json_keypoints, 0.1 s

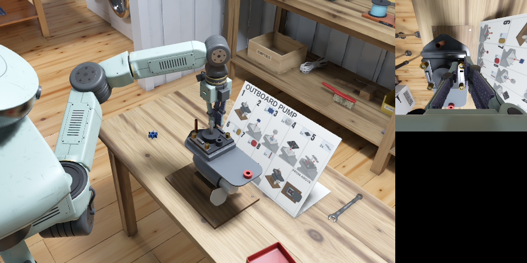R 757 96 262, 0 -1 -100, 100 -1 0, 12. Base. Camera 112 -639 1008, 48 61 -63, 79 -61 0
{"arm": {"points": [757.0, 97.0, 381.7, 741.0, 96.3, 261.7, 773.1, 95.8, 261.7]}, "base": [0.0, 0.0, 0.000]}

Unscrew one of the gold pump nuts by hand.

{"arm": {"points": [758.5, 96.0, 381.7, 745.5, 89.1, 261.8, 770.5, 102.1, 261.6]}, "base": [0.0, 0.2, 0.000]}
